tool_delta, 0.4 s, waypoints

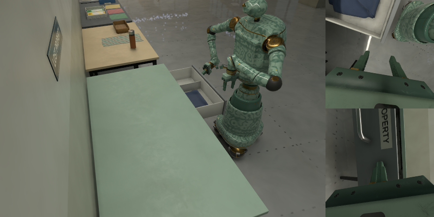R 325 1044 1777, -67 34 -66, -25 -94 -23, 0. L 440 879 1312, 0 100 -1, 91 0 41, 58. Base. Camera 1791, -2 63 78, 100 3 0

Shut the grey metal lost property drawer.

R481511532500499500500 L500500500 B500500500
